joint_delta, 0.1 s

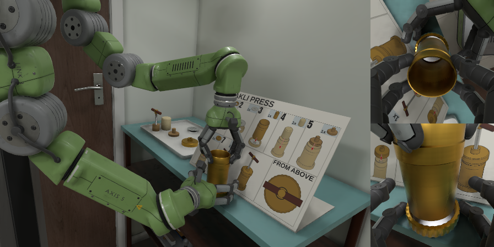R joints 3 -13 4 67 -89 58 130, 462 -36 30, 70 69 -17, 70 -71 0, 92, tips 19 -54 147, 18 54 147, -18 42 147, -18 -42 148. L joints -31 3 36 65 133 130 159, 463 -33 113, 0 0 -100, -100 8 0, 43, tips 19 29 146, 18 -30 146, -18 -30 146, -18 30 146. Torso joints 840. Base. Camera 219 -666 411, 21 93 -29, 98 -20 5

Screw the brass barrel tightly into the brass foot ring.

R500500500500500500500501t500500500i500500500m500482498r500518498 L500502491501508487508485t499478492i500532488m500532488r500468488 B500500500
